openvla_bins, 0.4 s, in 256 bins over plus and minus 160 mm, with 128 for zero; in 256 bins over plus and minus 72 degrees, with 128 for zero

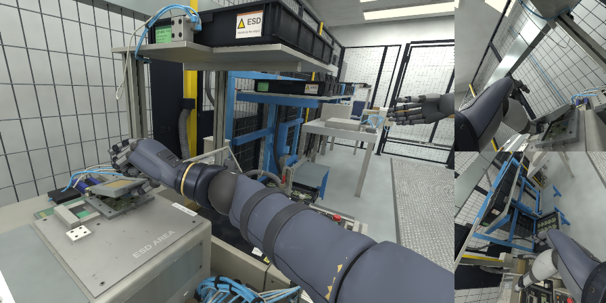R 539 -144 681, -89 -2 46, 45 13 88, 96, tips 15 -12 123, 21 106 124, 4 106 125, -13 107 122, -28 104 102. L -201 39 424, -85 36 38, 43 89 12, 52, tips 15 0 124, 15 -92 125, 6 -43 74, -10 -40 66, -21 -39 60. Camera 1179, 5 -95 -30

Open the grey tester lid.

128 128 128 128 128 128 255 128 128 128 128 128 128 128 128 128 128 128 128 128 128 128 112 82 128 128 128 128 131 128 128 128 128 128 128 128 128 128 128 128 128 128 128 128
